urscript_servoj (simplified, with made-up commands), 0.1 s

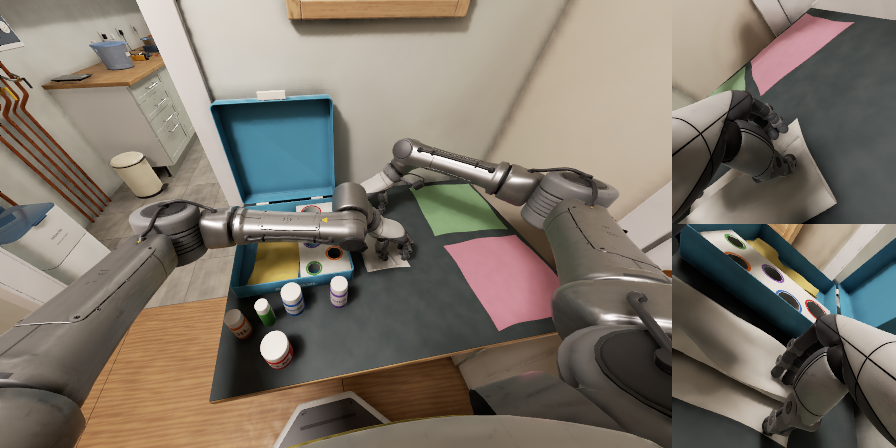R joints 58 58 -57 91 110 -63 -54, 654 -232 19, 0 4 -100, 3 100 4, 42, tips 11 1 134, 25 60 135, 7 60 135, -12 60 132. L joints 74 15 -79 103 65 -49 12, 473 -237 20, 0 -3 -100, 3 100 -3, 36, tips 18 -45 132, 25 -97 136, 7 -97 135, -12 -98 131. Torso joints 693. Base. Head -12 46. Camera 135 -19 543, 68 -14 -72, -20 -98 0
right: servoj([1.0116, 1.0159, -0.9912, 1.5841, 1.9179, -1.0981, -0.9507])
right: rq_move(151)
right: set_thumb([0.011, 0.001, 0.134])
right: set_index([0.025, 0.060, 0.135])
right: set_middle([0.007, 0.060, 0.135])
right: set_ring([-0.012, 0.060, 0.132])
left: servoj([1.2909, 0.2634, -1.3827, 1.7933, 1.1293, -0.8582, 0.2171])
left: rq_move(166)
left: set_thumb([0.018, -0.045, 0.132])
left: set_index([0.025, -0.097, 0.136])
left: set_middle([0.007, -0.097, 0.135])
left: set_ring([-0.012, -0.098, 0.131])
set_torso([0.693])
set_base([0.000, 0.000, 0.0000])
set_head([-0.2023, 0.7992])

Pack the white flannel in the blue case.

right: servoj([1.0078, 1.0111, -0.9923, 1.5784, 1.9151, -1.0959, -0.9553])
right: set_thumb([0.010, 0.002, 0.134])
right: set_middle([0.007, 0.061, 0.135])
right: set_ring([-0.012, 0.061, 0.131])
left: servoj([1.2885, 0.2632, -1.3842, 1.7905, 1.1282, -0.8560, 0.2142])
left: rq_move(165)
left: set_index([0.025, -0.098, 0.136])
left: set_middle([0.007, -0.098, 0.135])
left: set_ring([-0.012, -0.097, 0.131])
set_base([0.000, 0.000, 0.0002])
